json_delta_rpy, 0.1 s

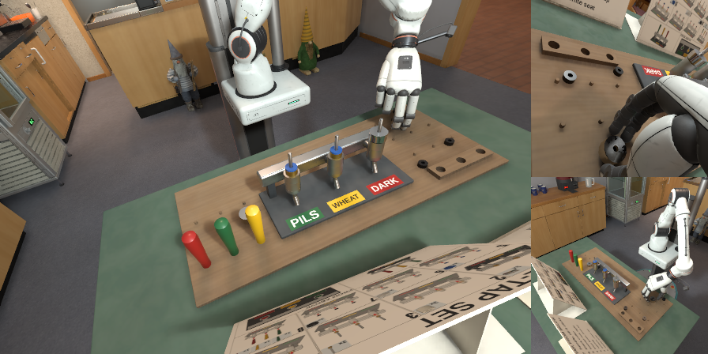R 510 313 33, 0 1 -100, 77 -64 -1, 44, tips 21 33 176, 34 99 178, 9 99 178, -14 57 93, -30 55 84. Base. Camera 1019 -262 518, -69 16 -70, 36 92 -14

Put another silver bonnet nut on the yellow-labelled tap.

{"arm": {"grip": 0.30, "thumb": {"thumb_x": 0.4, "thumb_y": 3.1, "thumb_z": 0.0}, "index": {"index_x": 0.0, "index_y": -2.0, "index_z": 0.0}, "middle": {"middle_x": 0.0, "middle_y": -3.0, "middle_z": 0.0}}}
